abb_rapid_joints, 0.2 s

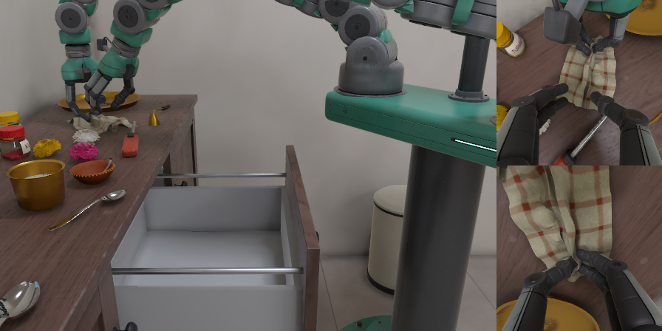R joints 61 22 -21 6 15 28 -21, 680 -587 818, 1 0 -100, 100 -4 1, 0, tips 0 -10 146, 12 4 147, -12 3 147. L joints -30 26 -10 3 12 20 63, 663 -471 865, 24 -46 -86, -95 -29 -11, 32, tips 0 25 145, 12 -24 147, -12 -24 146. Camera 982 582 1102, -53 -77 -35, -82 57 -1
T_ROB_R: MoveAbsJ [61.3,22.3,-20.9,5.9,15.1,28.0,-21.2], vmax, fine, tool0;
T_ROB_R: g_MoveTo 0.0;
T_ROB_R: Set_thumb [0.0,-10.0,145.8];
T_ROB_R: Set_index [11.5,4.0,146.9];
T_ROB_R: Set_middle [-11.5,2.9,147.2];
T_ROB_L: MoveAbsJ [-29.7,25.6,-10.4,3.1,12.3,19.9,62.9], vmax, fine, tool0;
T_ROB_L: g_MoveTo 32.2;
T_ROB_L: Set_thumb [0.0,25.4,145.4];
T_ROB_L: Set_index [11.5,-23.8,146.5];
T_ROB_L: Set_middle [-11.5,-24.1,146.3];

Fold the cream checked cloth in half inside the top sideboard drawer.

T_ROB_R: MoveAbsJ [61.1,22.6,-20.8,5.6,14.7,28.0,-21.0], vmax, fine, tool0;
T_ROB_R: Set_thumb [0.0,-0.7,142.3];
T_ROB_R: Set_index [11.5,-2.2,144.2];
T_ROB_R: Set_middle [-11.5,-4.6,144.1];
T_ROB_L: g_MoveTo 32.0;
T_ROB_L: Set_thumb [0.0,25.2,145.0];
T_ROB_L: Set_index [11.5,-23.5,146.4];
T_ROB_L: Set_middle [-11.5,-23.8,146.1];
